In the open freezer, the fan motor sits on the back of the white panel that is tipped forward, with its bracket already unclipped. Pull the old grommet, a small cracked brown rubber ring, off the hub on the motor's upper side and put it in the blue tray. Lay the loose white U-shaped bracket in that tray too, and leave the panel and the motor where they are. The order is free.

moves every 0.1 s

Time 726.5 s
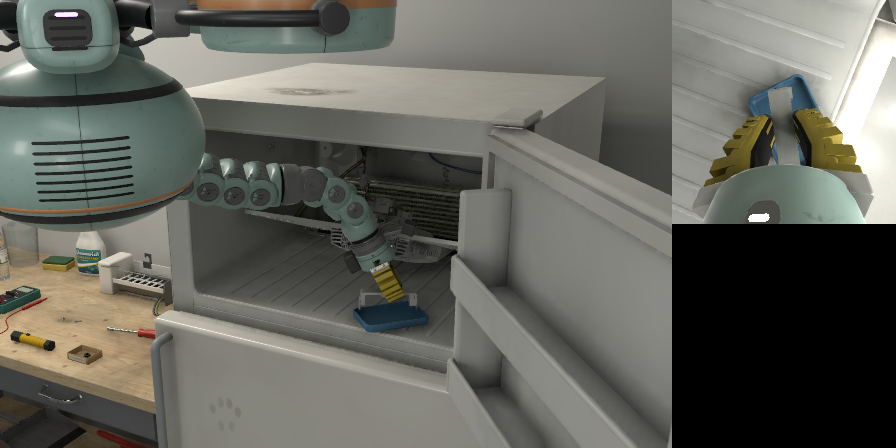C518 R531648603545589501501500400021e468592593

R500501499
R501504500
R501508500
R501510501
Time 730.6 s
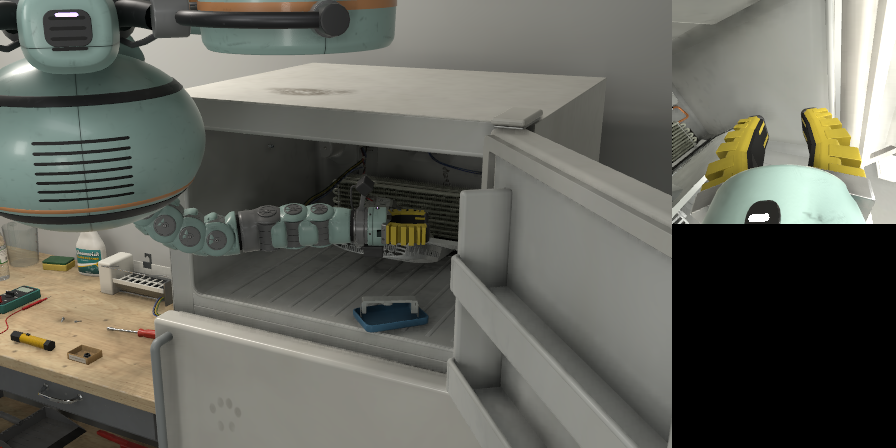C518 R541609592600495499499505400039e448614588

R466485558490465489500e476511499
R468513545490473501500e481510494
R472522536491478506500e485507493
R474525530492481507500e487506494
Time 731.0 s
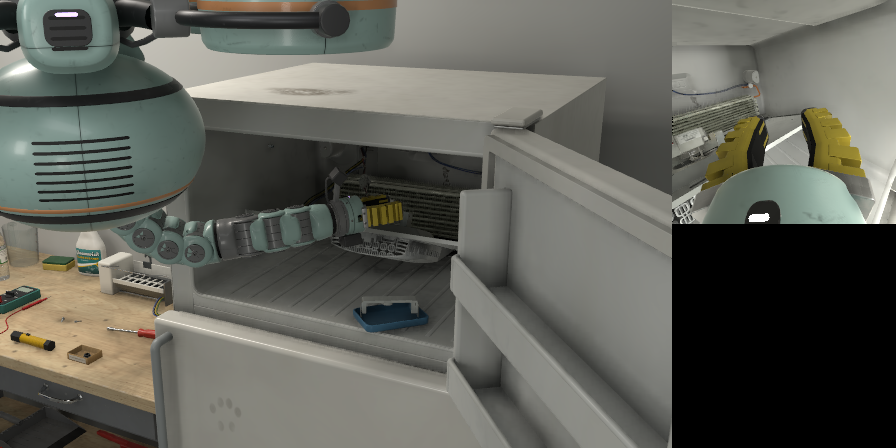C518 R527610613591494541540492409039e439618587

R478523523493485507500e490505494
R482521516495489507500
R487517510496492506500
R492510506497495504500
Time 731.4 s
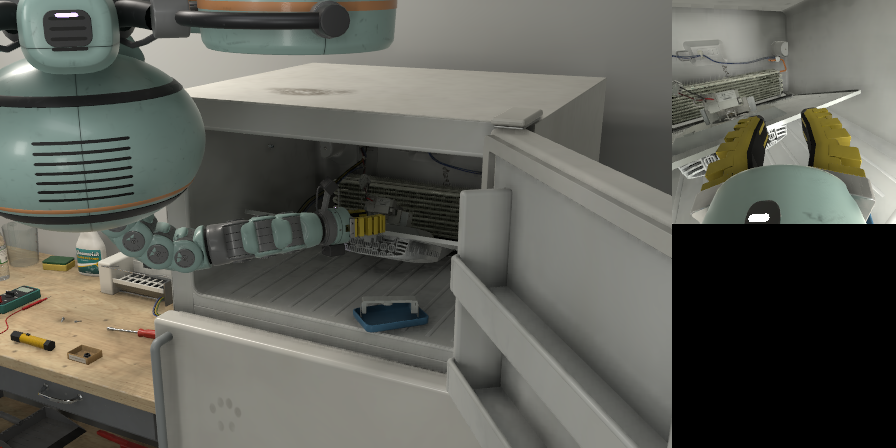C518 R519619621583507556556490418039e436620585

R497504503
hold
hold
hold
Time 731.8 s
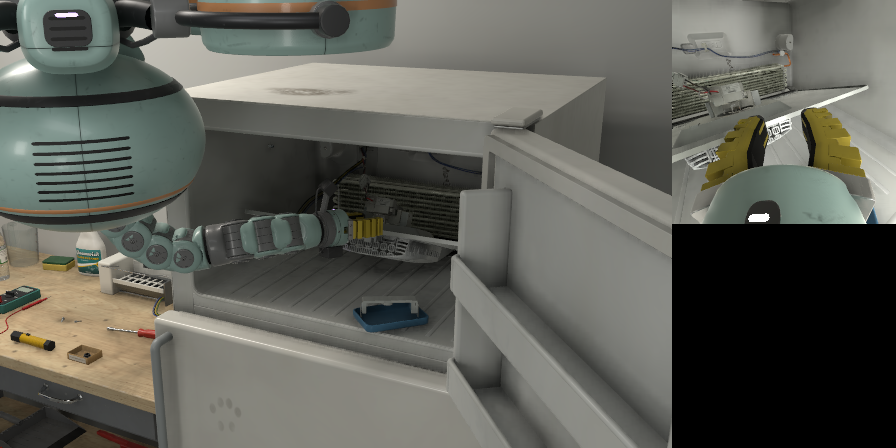C518 R518620622581509557558490419039e436620585

hold
R500499500
Re500502500
Re500505500
R500499500e501508500
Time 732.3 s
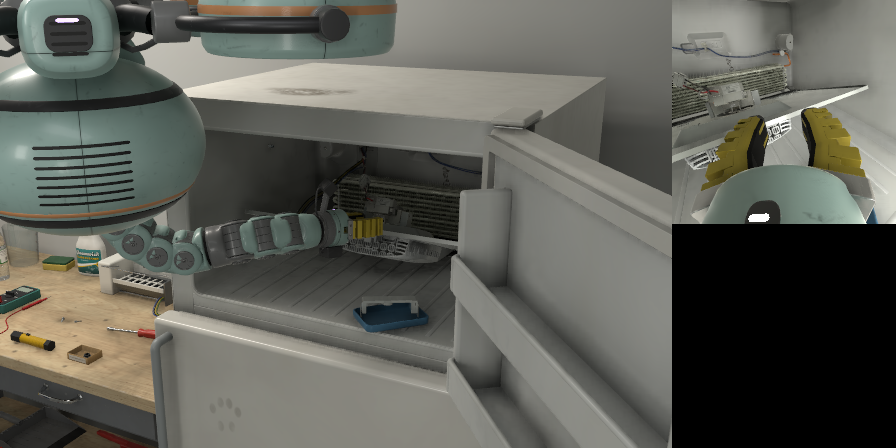C518 R518620622582509557558490419039e436621585

Re502509500
Re502511501
Re503512502
Re503513502
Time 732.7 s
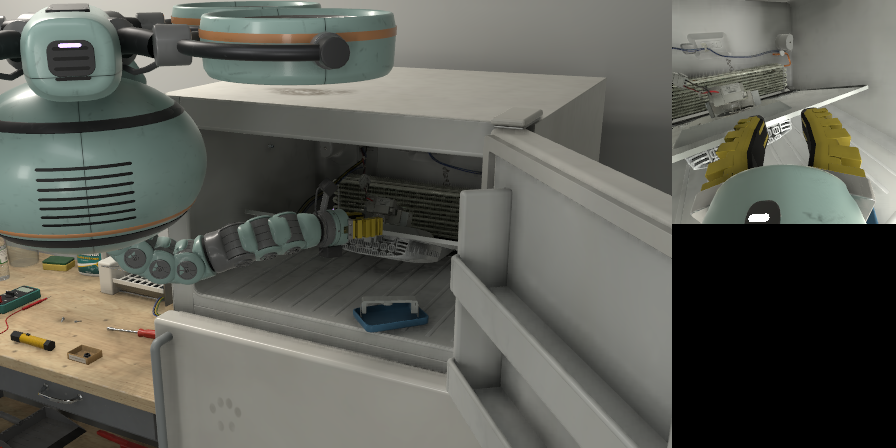C518 R518620622582509557558490419039e437626586

Re504513502
Re504513502
R500500500e505513503
Re505513503
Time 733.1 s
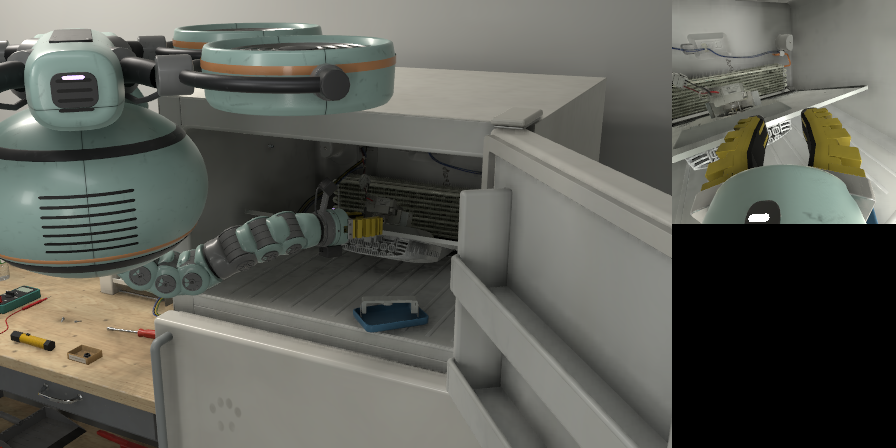C518 R518620622582509557558490419039e438631587

Re506513503
Re505511503
R500500500e504509502
Re504508502
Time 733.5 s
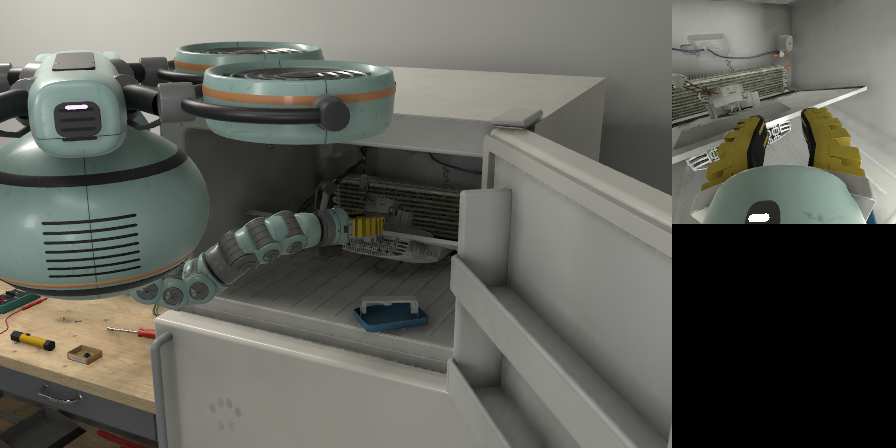C518 R518620622582509557558490419039e441636588

hold
R500501500e502505501
hold
hold
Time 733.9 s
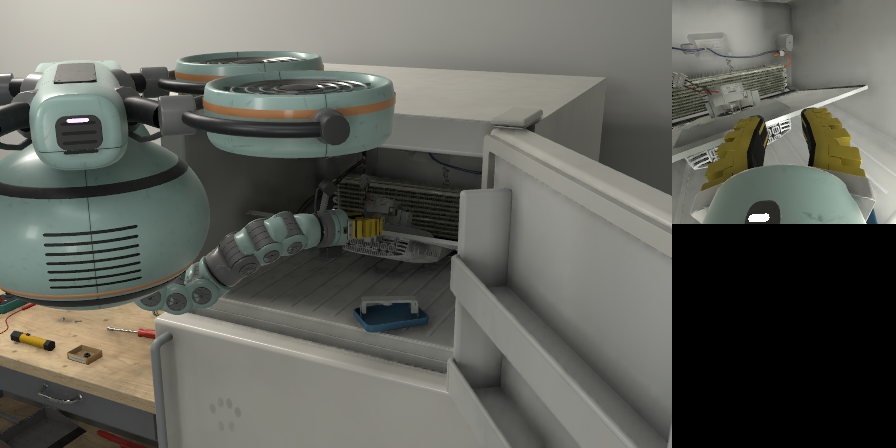C518 R518620622582509557558490419039e442638589

hold
hold
hold
R500500500e501502501
Re502503501
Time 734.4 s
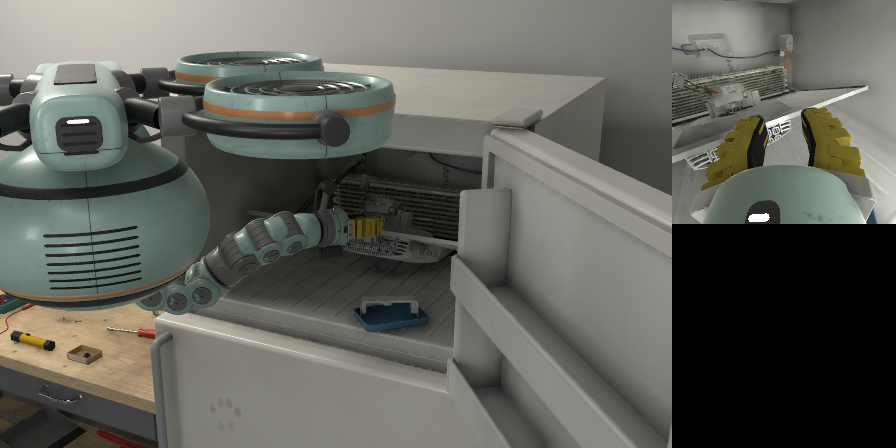C518 R518620622582509557558490419039e442638589

hold
Re502502500
hold
Re502503501
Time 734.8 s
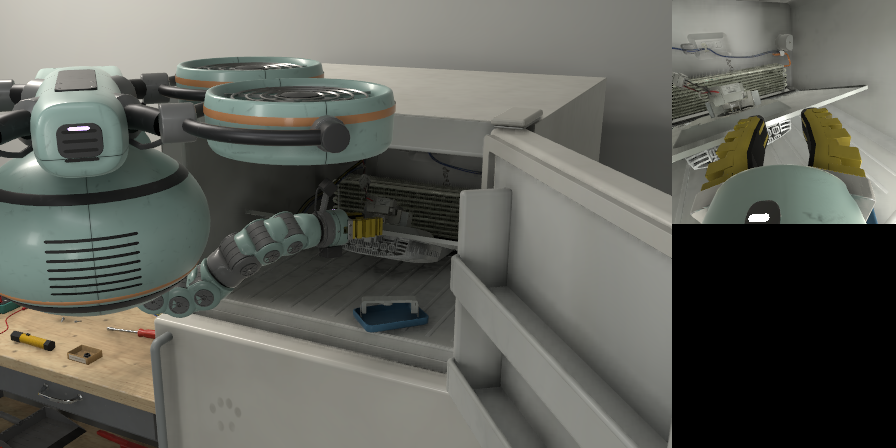C518 R518620622582509557558490419039e443639589

hold
Re502503501
hold
hold
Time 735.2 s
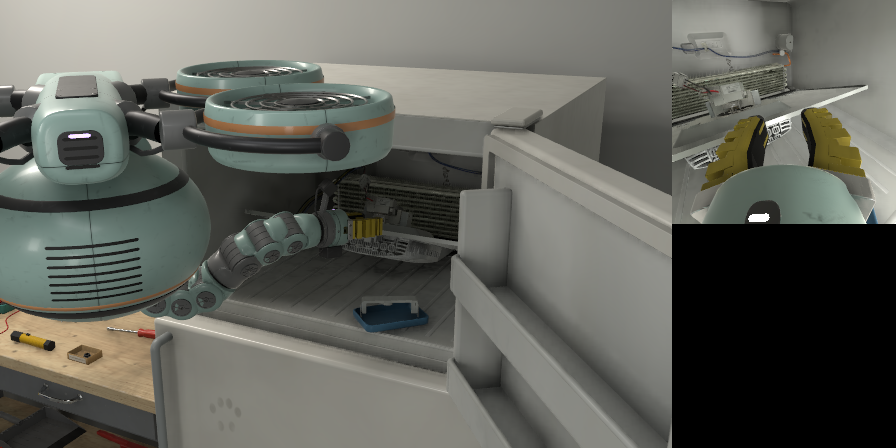C518 R518620622582509557558490419039e443640589

Re501502500
hold
hold
hold
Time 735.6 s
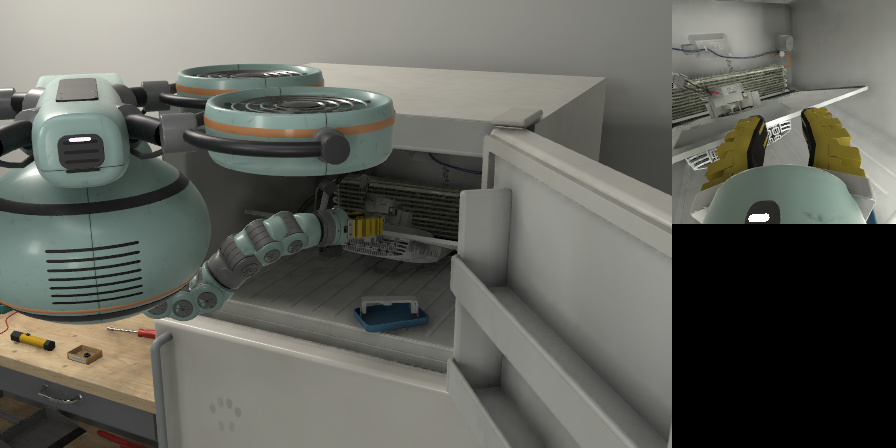C518 R518620622582509557558490419039e444641590

hold
R498494513500496503486
R497488526500493506500
R498484538499489509500
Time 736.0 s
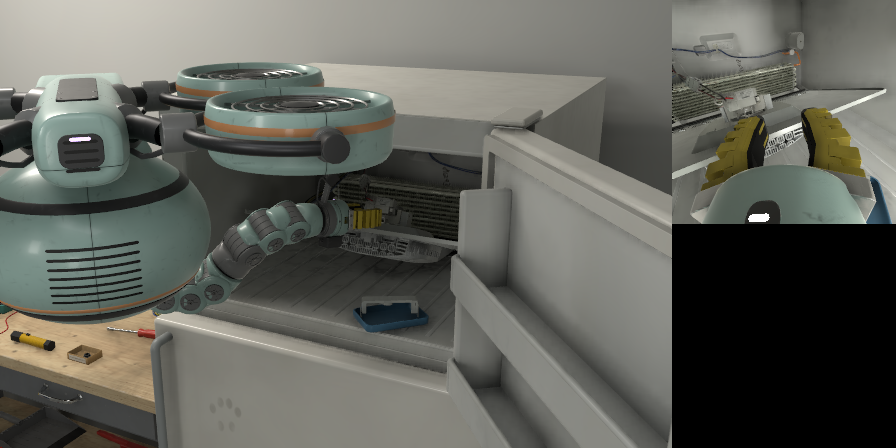C518 R518617629577514562564493423038e446638593

R499486542497487511500
R501488542495487511500
R504494536493488511500
R505497527494490508500
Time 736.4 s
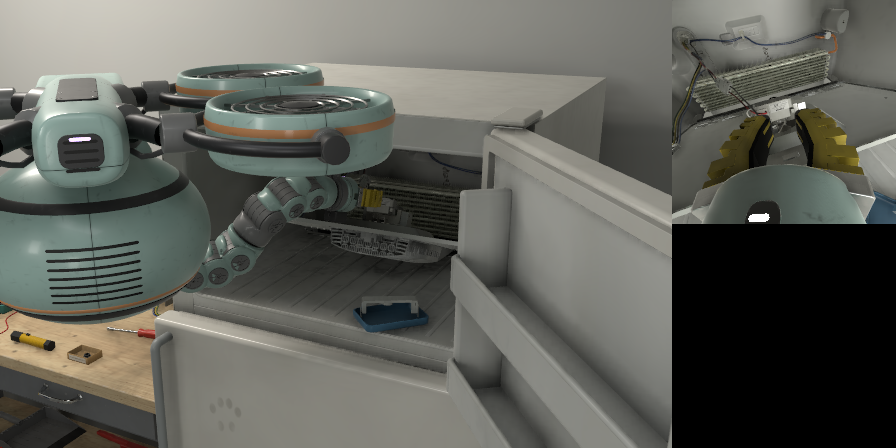C518 R519613645562529573577499436026e456626600

R503499519495493506500
R501499509
R500501503499499502500
R500502500
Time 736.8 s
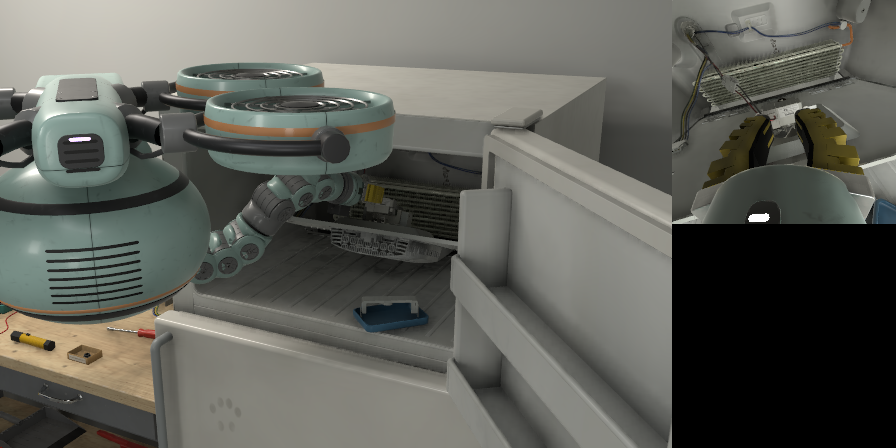C518 R519613649557534575580500440026e460621602

hold
R501499501500499500500
R506497509500497499500
R511494517500495498500
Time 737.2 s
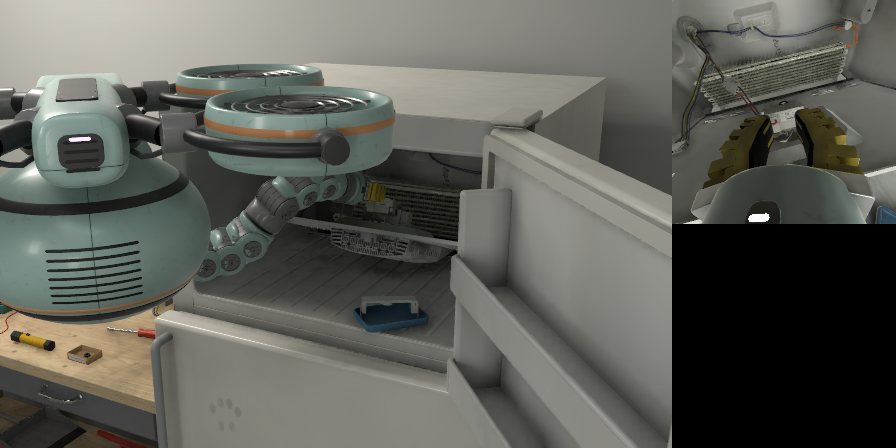C518 R520612651555534576581500441026e461620602

R514492521499494497500
R513494521498495498500
R512497519496497500500
R509502515494499503500
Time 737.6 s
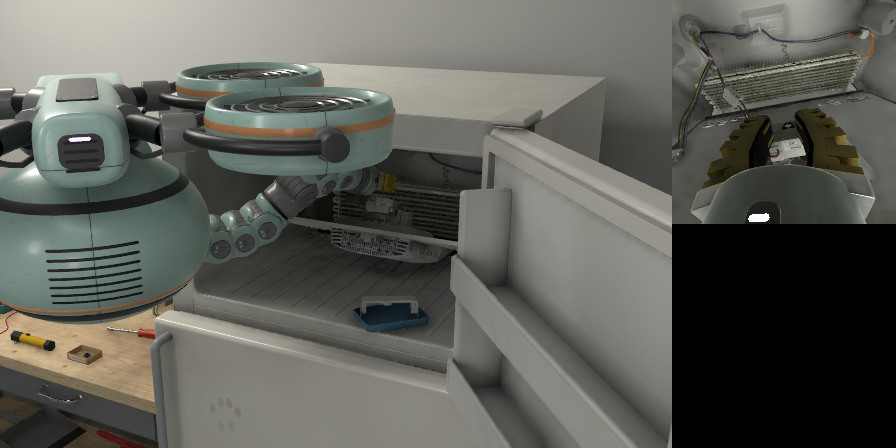C518 R526610660550535579585497447026e468613605

R508504512494500504500
R507505511494500504500
R507504511494501503500
R506505510493501503500
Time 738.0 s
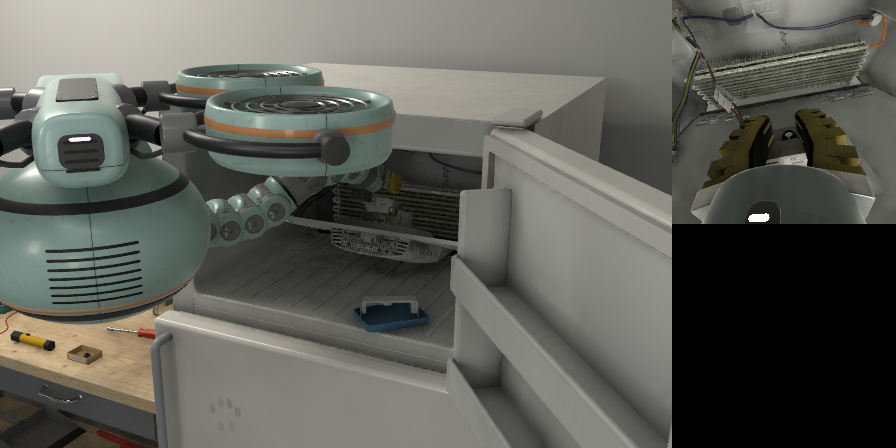C518 R530612665548546575585497448026e472606608

R505505509493500503500
R505506507494500503500
R505506507495500503500
R504505506495501503500
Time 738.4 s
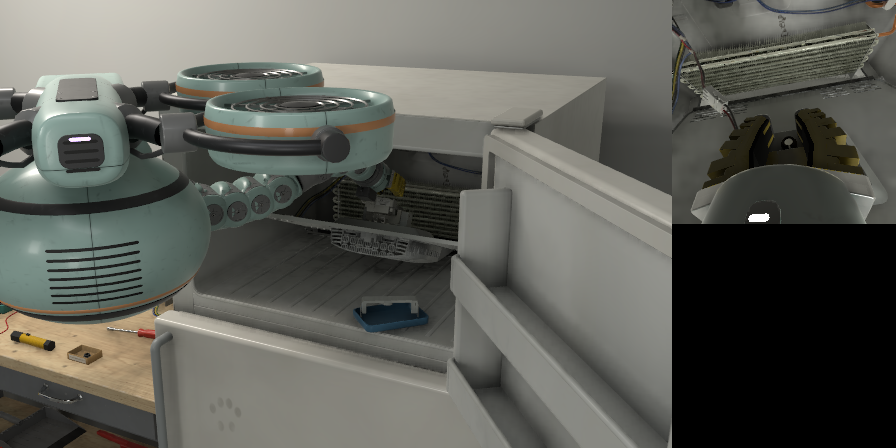C518 R532615669545554571586497448026e474598611

R502502504
hold
hold
hold
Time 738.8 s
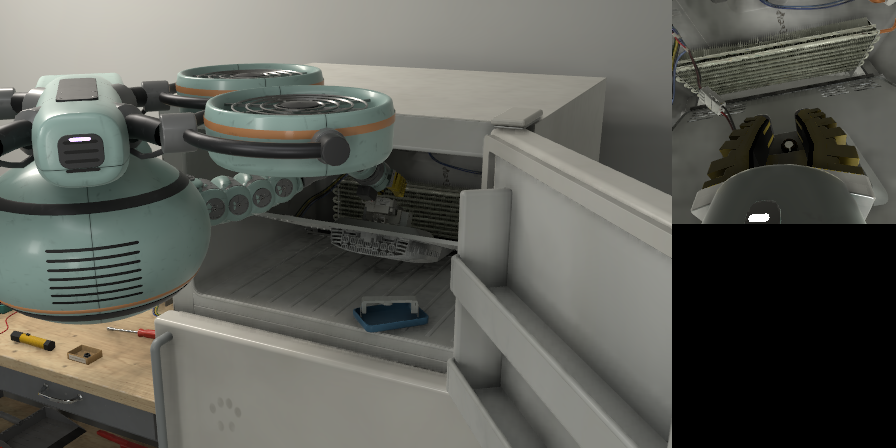C518 R532615669545556569585496448026e475596612

R505498498498501496510
R510497495497502493520
R512496494497503491500
R513496493497504490529
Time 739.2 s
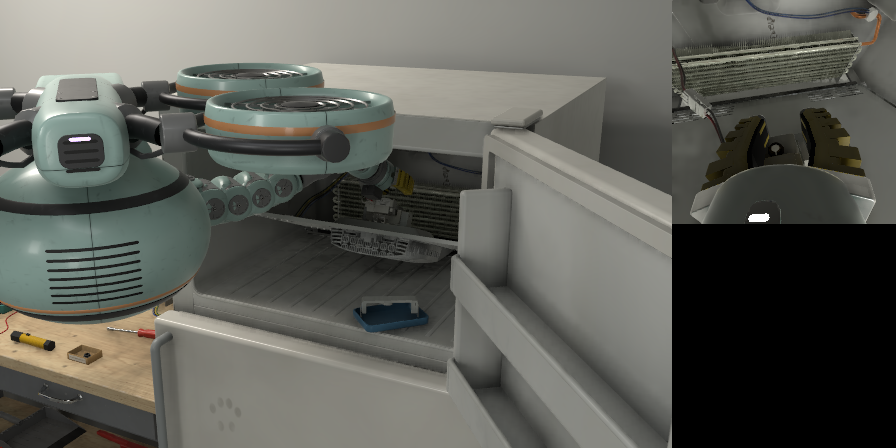C518 R536614667553554566582485445041e475596613

R513495494497504490500
R513496494496504491522
R512497494495504492500
R513496493495505492515
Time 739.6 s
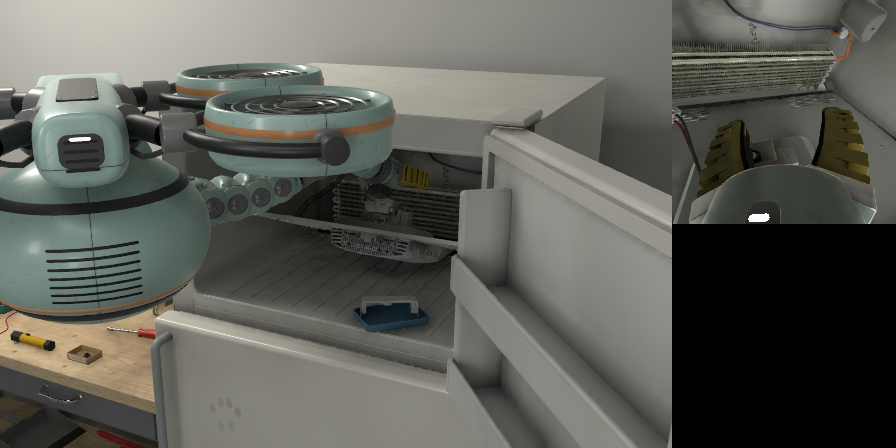C518 R542612665563550559576472442071e474596614

R513495493495505491500
R512495494495504492512
R512496494494504492500
R513495494494505492500
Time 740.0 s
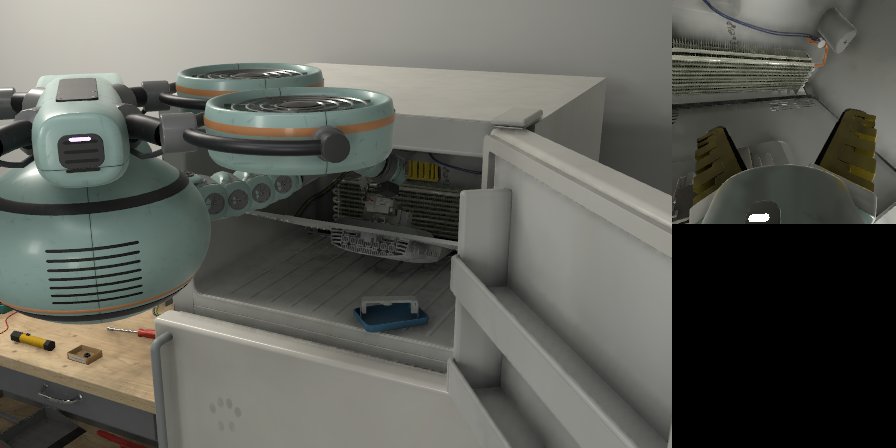C518 R547610662573546551568458441087e474595616

R511496494494505493500
R509497495495504495500
R505498497
R502499499499501499500
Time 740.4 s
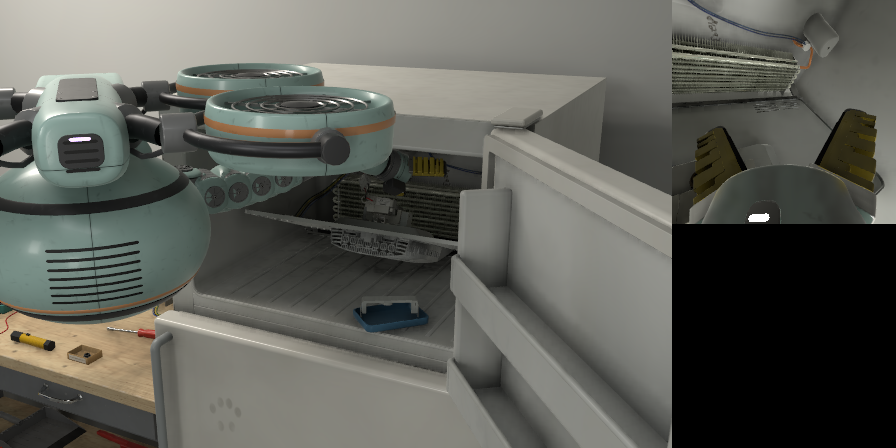C518 R551609660578544545563451440087e474593618

hold
hold
R500503499
R499504499499501501500
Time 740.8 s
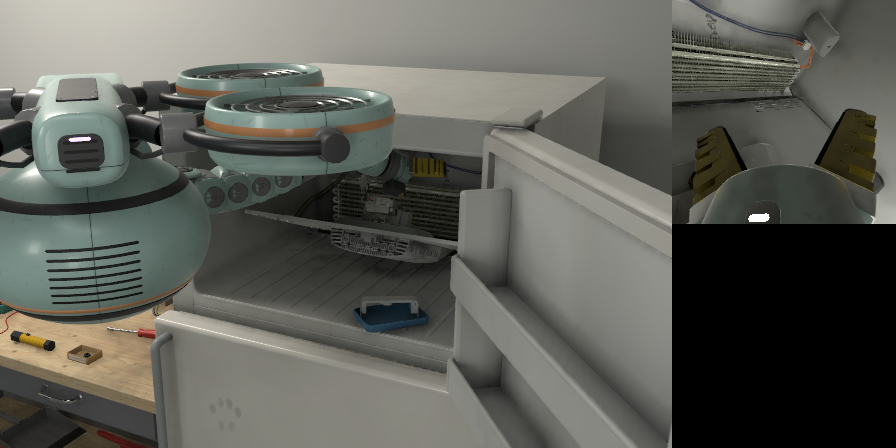C518 R551610660578545544563450440087e474593618

R499504498498502502500
R499503499498502502500
R499504499498501502500
R499504499498501502500
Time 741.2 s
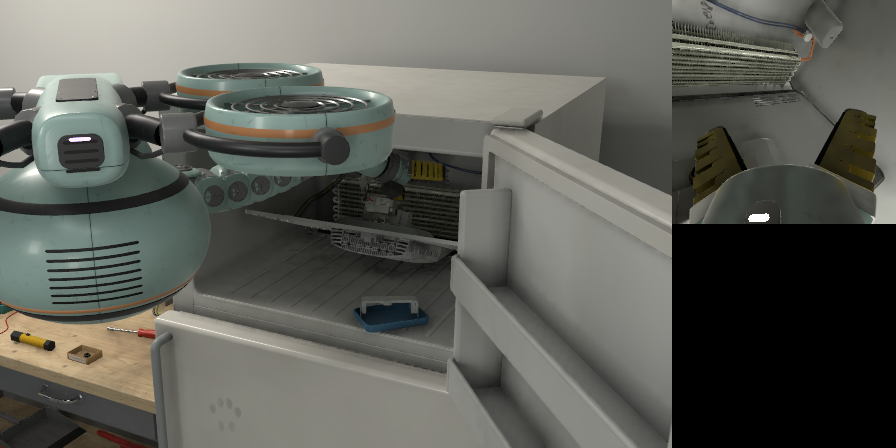C518 R550612660577548541563450440087e474593619

R499504499498502502500
R499503499
R499502499
hold
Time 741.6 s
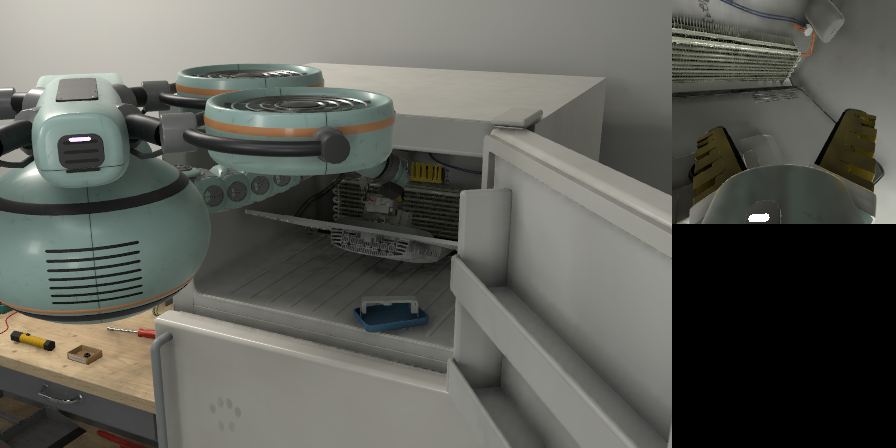C518 R550613659577550539563450440087e473593620

hold
hold
R500502500499501501500
R499503499
R498502499499501501500
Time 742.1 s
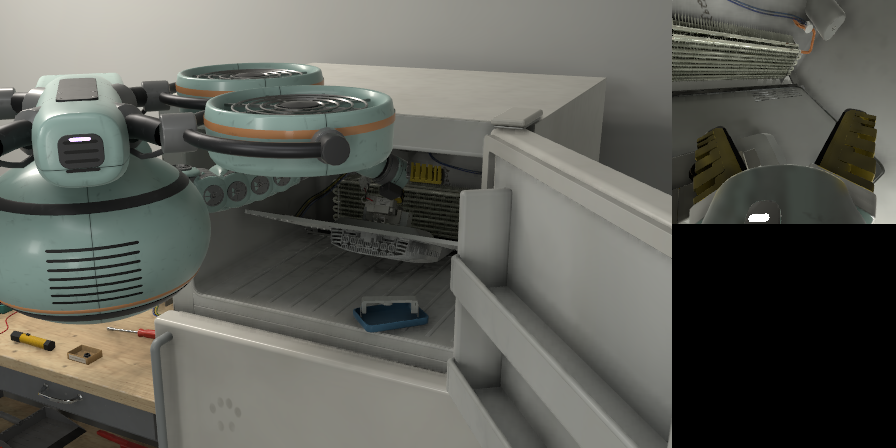C518 R550613659577551538562450440087e473593620

R499503499498501502500
hold
hold
hold
hold
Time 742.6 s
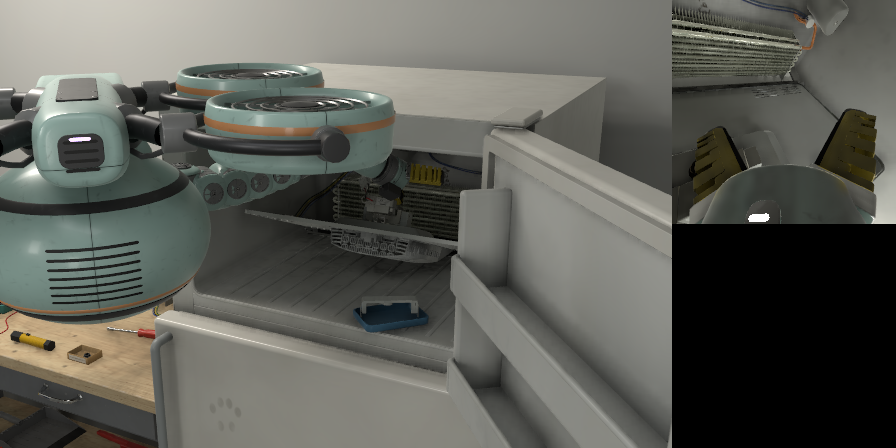C518 R549614659577553537563450440087e473592621

R499502500
R499503499
R499503499
R500503499
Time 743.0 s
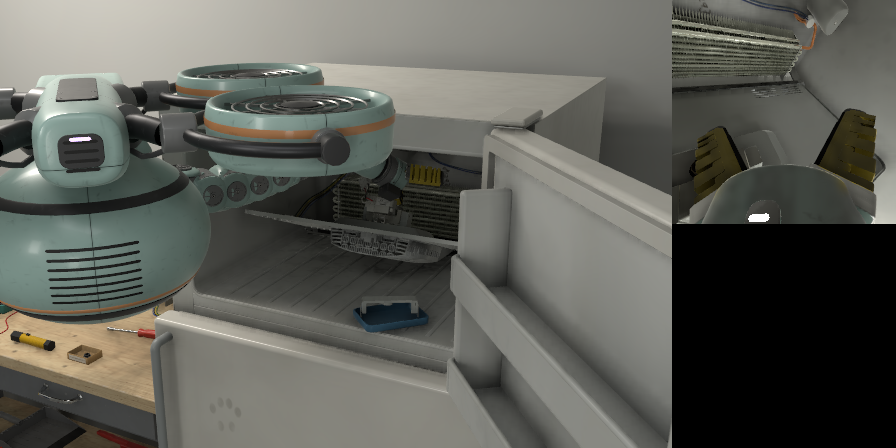C518 R549614659577552537563451440087e473593620

hold
hold
R498502500
R496502500
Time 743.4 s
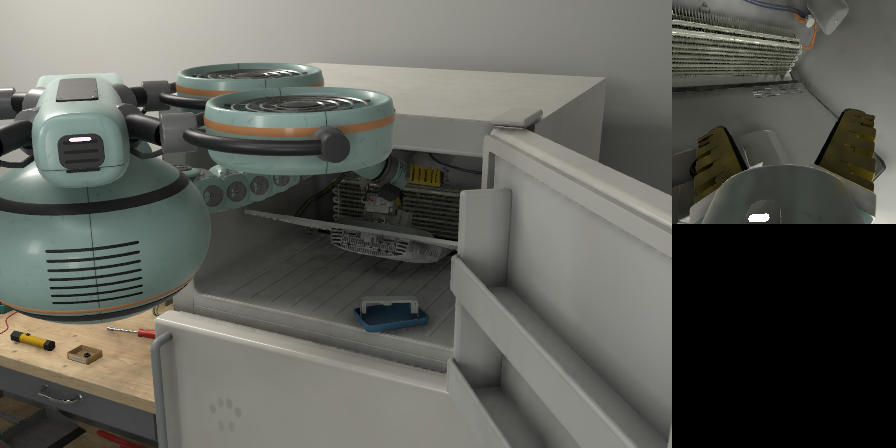C518 R549614659577553537563451440086e473593621

R495502501
R494501502
R493501502
R493501503
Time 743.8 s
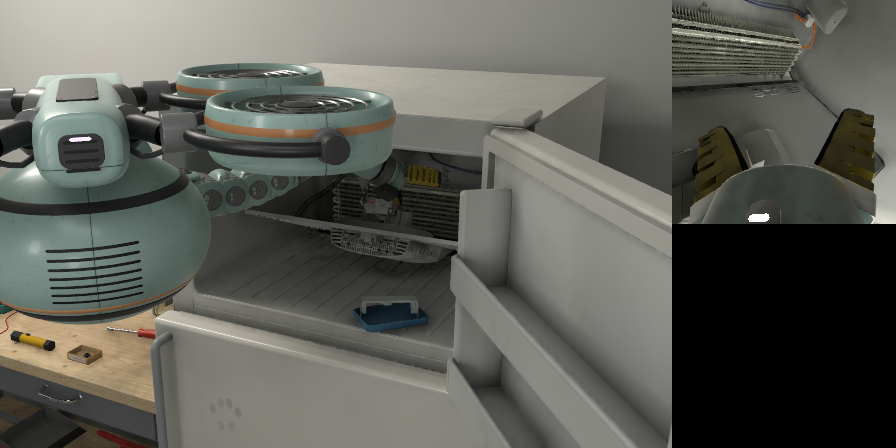C518 R548614659577552536562450439085e472595621

hold
hold
R494500504
R492500505
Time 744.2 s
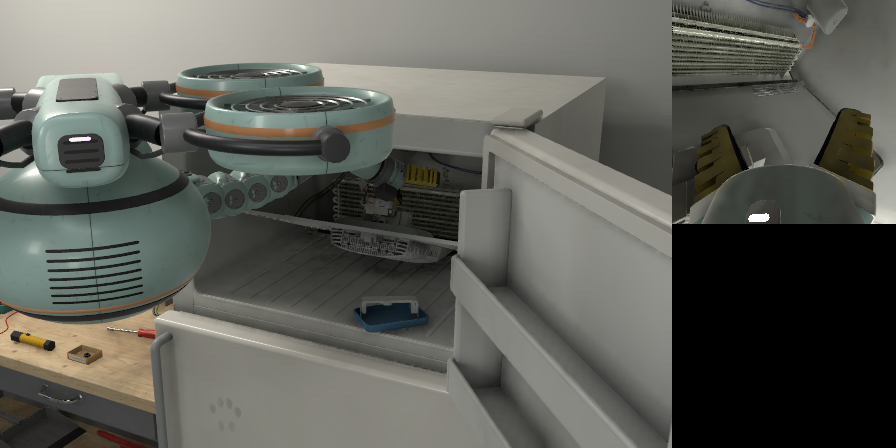C518 R547614659578552535562449440083e472596621

R492500505
R493500506
R494500506501498501500
R494500506
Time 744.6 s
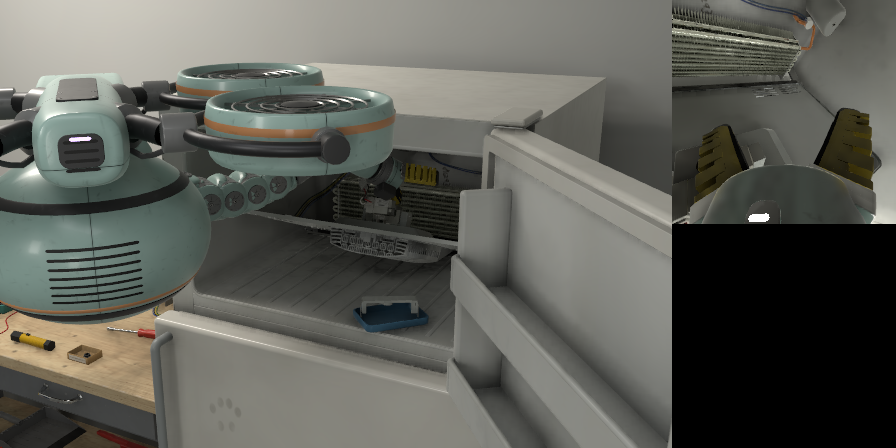C518 R547613659578551536561449440083e471597621

R494500506
R494500506502498501500
R494499506
hold
